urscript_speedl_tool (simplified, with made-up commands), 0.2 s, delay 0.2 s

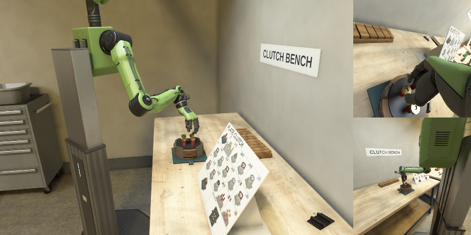R 57 512 1293, -2 100 3, 62 3 -78, 27, tips 14 26 124, 24 67 125, 6 68 125, -10 40 66. Base. Camera 646, -2 32 95, 100 5 0

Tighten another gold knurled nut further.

speedl(in_tool([-0.092, 0.008, -0.003, -0.07, -0.01, -0.49]), a=5)
rq_move(183)
set_thumb([0.000, 0.000, 0.000])
set_index([0.000, 0.000, 0.000])
set_middle([0.000, 0.000, 0.000])
set_ring([0.000, 0.000, 0.000])
set_base([0.000, 0.000, 0.00])
